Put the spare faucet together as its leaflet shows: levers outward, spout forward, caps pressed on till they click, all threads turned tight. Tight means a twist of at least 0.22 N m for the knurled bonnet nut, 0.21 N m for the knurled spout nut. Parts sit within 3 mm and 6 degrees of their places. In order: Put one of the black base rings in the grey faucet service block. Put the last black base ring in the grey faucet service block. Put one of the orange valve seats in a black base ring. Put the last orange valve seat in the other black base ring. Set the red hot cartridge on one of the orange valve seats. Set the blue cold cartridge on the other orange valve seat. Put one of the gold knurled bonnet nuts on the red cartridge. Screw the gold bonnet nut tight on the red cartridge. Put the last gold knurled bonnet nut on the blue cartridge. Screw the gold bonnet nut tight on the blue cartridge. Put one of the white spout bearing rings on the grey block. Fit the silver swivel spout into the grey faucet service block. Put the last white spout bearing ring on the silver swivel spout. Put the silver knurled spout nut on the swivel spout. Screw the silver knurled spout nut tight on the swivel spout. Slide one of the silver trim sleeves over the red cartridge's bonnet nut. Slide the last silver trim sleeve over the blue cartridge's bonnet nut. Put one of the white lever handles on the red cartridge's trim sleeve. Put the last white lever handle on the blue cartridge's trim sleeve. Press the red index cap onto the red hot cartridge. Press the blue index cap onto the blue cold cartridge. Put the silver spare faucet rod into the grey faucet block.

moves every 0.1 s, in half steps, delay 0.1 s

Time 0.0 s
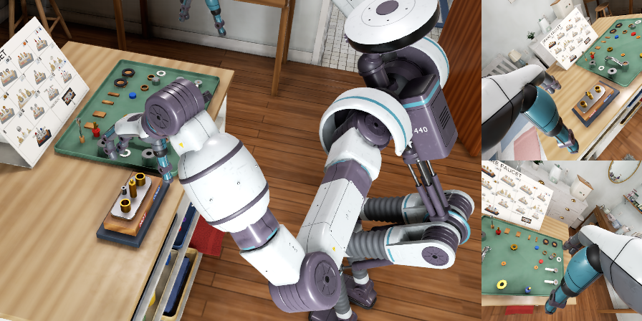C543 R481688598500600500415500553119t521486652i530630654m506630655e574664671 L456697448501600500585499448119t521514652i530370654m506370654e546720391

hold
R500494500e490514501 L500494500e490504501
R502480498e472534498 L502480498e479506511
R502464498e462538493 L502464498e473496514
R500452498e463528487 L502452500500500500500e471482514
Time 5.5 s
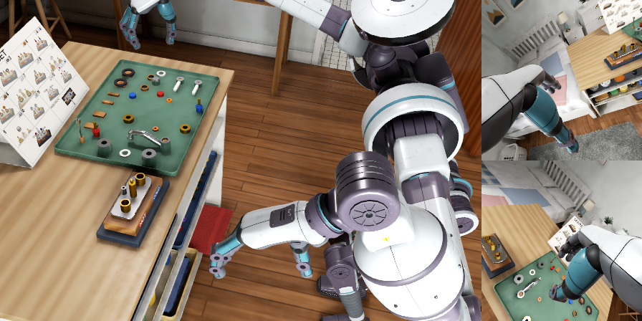C543 R447678554499600500404499472066t522512654i534598655m509600655e522676650 L520677369500600501600500495119t521514652i530370654m506370654e613712363

R452534585500480500500t500507499i500495499m500494499e519548541
R452534585500482500500t500501500i500500499m500499500
R452536583500482500500t500505500i500501500
R454538583500482500500
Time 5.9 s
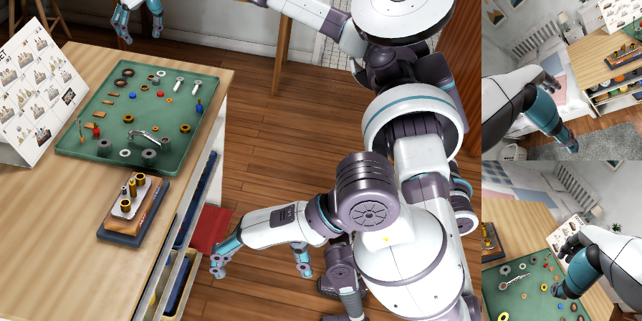C543 R436685572500600501409500458060t521516653i534597654m509597654e527686658 L520677369500600501600500495119t521514652i530370654m506370654e613712363

R454540583498480500500
R454544583500482500500
R454546581500482500500e515526519
R454548579500482500500e511518515
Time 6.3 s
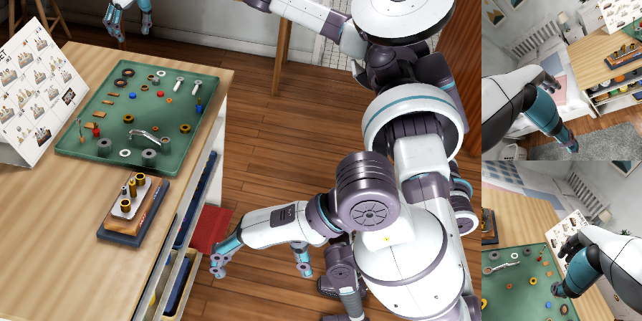C543 R427694590500600500416500446059t521518653i534598655m509598655e530692663 L520677369500600501600500495119t521514652i530370654m506370654e613712363

R457552577500482500500
R457554575500482502500
R457556575500484502500
R459562573502484500500
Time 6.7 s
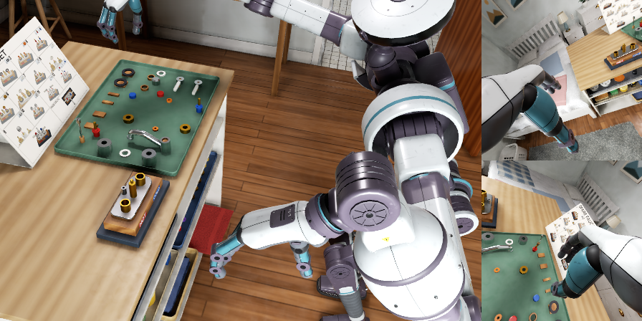C543 R417706607500600500424499435059t521518653i534598655m509598655e530698663 L520677369500600501600500495119t521514652i530370654m506370654e613712363

R461566569502484500500
R463570566500484500500
R466576562500486500500
R468582558502488500500e491518485
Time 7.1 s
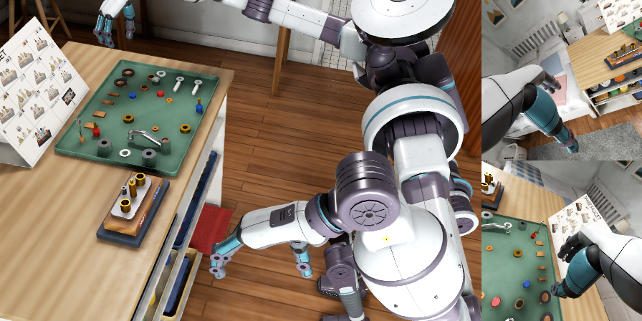C543 R409721621500600499433500426059t521518653i534598655m509598655e528703660 L520677369500600501600500495119t521514652i530370654m506370654e613712363

R470586552502490502500e487518485
R475588544502490502500e489524483
R480594535502492500500
R484590527502494500500
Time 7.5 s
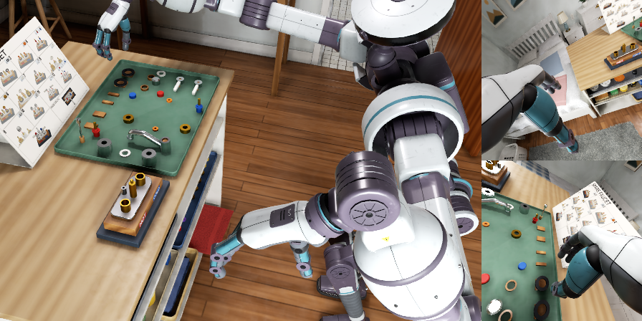C543 R404740631500600500438500421059t521518653i534598655m509598655e526708656 L520677369500600501600500495119t521514652i530370654m506370654e613712363

R491580515
R495564510
R500548504
R500530502
